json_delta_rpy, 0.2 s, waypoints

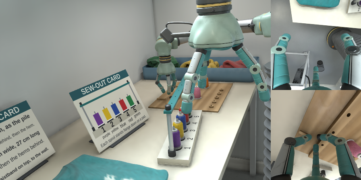R 464 -563 55, 0 0 -100, -85 53 0, 28, tips 0 -22 146, 19 11 146, -19 11 147. L 554 318 321, 0 0 -100, 0 -100 0, 142, tips 0 82 147, 71 -41 147, -71 -41 147. Camera 753 822 506, -9 -95 -29, -99 12 -11

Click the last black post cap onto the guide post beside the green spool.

{"right": {"position": {"x": 1.0, "y": 0.2, "z": -12.0}, "thumb": {"thumb_x": 0.0, "thumb_y": 0.7, "thumb_z": -0.4}, "index": {"index_x": -0.3, "index_y": -0.7, "index_z": -0.4}, "middle": {"middle_x": 0.2, "middle_y": -0.1, "middle_z": -0.7}}, "left": {"position": {"x": 0.0, "y": -0.3, "z": 0.1}, "rotation": {"roll": 0.0, "pitch": 0.0, "yaw": 0.1}}}
